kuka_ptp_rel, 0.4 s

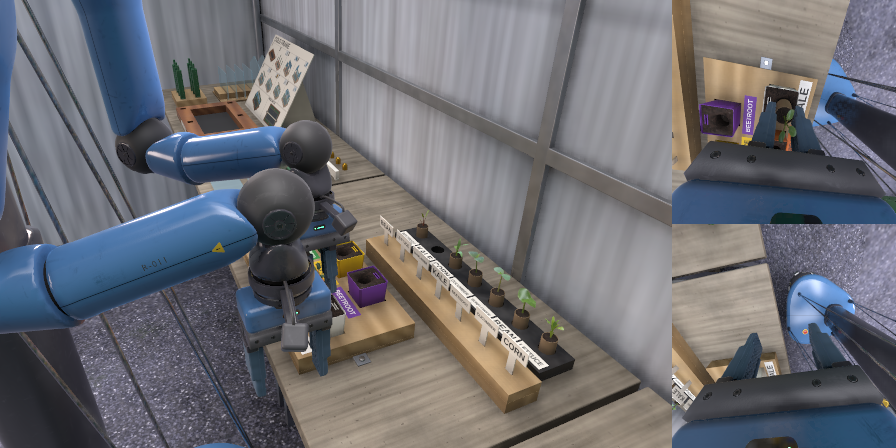R joints 2 -28 134 0 -106 -102, 259 -222 1002, 0 0 -100, -98 -17 0, 67. L joints -40 -5 110 6 -98 141, 336 -28 973, 3 -17 -99, -99 -17 0, 24. Torso joints 845. Base. Camera 218 -656 1457, 20 84 -50, 97 -23 -1

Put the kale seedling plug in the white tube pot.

L: PTP_REL {A1 -0.02, A2 -0.14, A3 -1.11, A4 -0.02, A5 1.24, A6 -0.13}
L: GRIP(22.6)
